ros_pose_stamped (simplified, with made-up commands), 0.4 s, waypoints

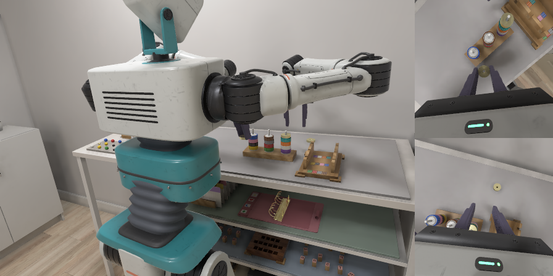R 570 -215 131, 44 8 -90, 17 -99 -1, 51. L 423 -59 115, 22 -13 -97, -50 -87 0, 34. Base. Camera -515 -503 476, 79 52 -33, 52 -85 -9
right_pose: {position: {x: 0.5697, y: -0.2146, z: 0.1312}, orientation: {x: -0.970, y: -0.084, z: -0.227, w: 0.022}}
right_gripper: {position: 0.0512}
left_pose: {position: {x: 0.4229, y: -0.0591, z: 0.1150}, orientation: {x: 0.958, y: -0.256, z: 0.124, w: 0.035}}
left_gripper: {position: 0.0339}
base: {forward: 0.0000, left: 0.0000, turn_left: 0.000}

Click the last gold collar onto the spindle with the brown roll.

right_pose: {position: {x: 0.6501, y: -0.2349, z: 0.0871}, orientation: {x: -0.980, y: -0.033, z: -0.195, w: 0.009}}
left_pose: {position: {x: 0.4855, y: -0.0671, z: 0.1574}, orientation: {x: 0.958, y: -0.256, z: 0.126, w: 0.034}}
left_gripper: {position: 0.0000}
base: {forward: -0.0001, left: 0.0000, turn_left: 0.000}
